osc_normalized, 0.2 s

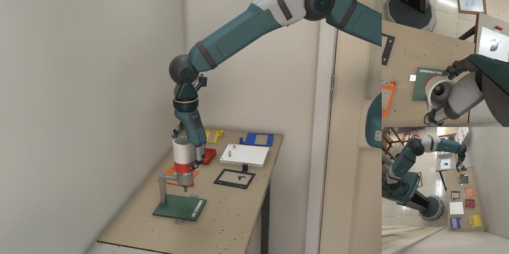R 569 364 194, 57 -20 -80, -75 27 -60, 86, tips 15 -3 124, 24 97 125, 7 99 125. Camera -66 1324 743, 50 -78 -39, -85 -52 -4

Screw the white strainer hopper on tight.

[-0.003, -0.005, -0.010, -0.002, -0.001, 0.426, -0.73, 0.000, -0.017, -0.002, 0.000, 0.000, 0.000, 0.000, -0.001, 0.000]
